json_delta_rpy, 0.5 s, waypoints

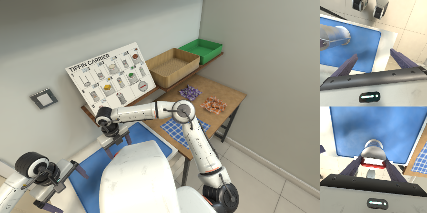R 472 -64 234, -6 0 -100, 10 -99 0, 90. L 441 181 238, 0 -1 -100, -47 88 0, 128. Base. Camera 38 -4 900, 59 -43 -69, -62 -78 -5

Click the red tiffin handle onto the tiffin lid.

{"right": {"position": {"x": -0.6, "y": -0.3, "z": -13.3}, "rotation": {"roll": -0.1, "pitch": 0.3, "yaw": 0.4}, "grip": 0.60}, "left": {"position": {"x": 0.4, "y": -0.4, "z": 0.2}}}
